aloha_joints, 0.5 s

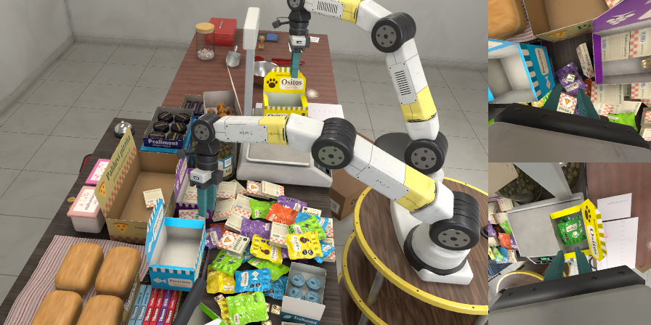R joints 24 22 -15 67 4 91 -42, 522 -469 311, -1 14 -99, 8 -99 -14, 26. L joints -14 59 -4 46 -20 82 -7, 766 85 116, -1 25 -97, -40 -89 -23, 36. Camera 600 996 1046, 5 -78 -63, -100 -9 3
[-0.247, 1.021, -0.063, 0.798, -0.352, 1.428, -0.128, 0.32, 0.413, 0.382, -0.262, 1.171, 0.077, 1.596, -0.732, 0.24]

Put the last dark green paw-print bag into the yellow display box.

[-0.210, 0.662, -0.030, 1.199, -0.279, 1.313, -0.096, 0.44, 0.413, 0.384, -0.262, 1.170, 0.078, 1.596, -0.732, 0.24]
